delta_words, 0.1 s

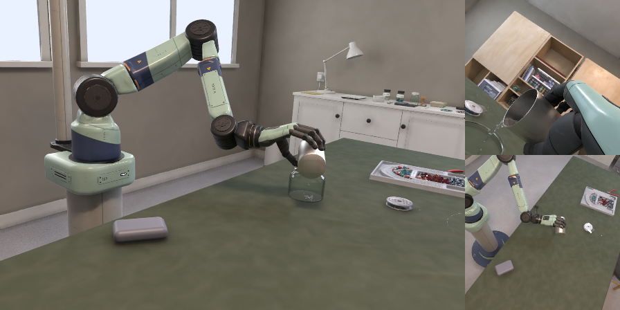R 219 256 990, 75 61 -27, 59 -79 -16, 60, tips 17 9 125, 21 84 126, 4 84 125, -13 84 122, -27 79 109. Camera 398, 2 26 97, 100 -6 0

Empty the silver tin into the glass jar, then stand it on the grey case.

R right 1 up 3 away 4 tipnear 6 tipleft 1 close 15t500527496i500485499m501492499r500497500l500500500
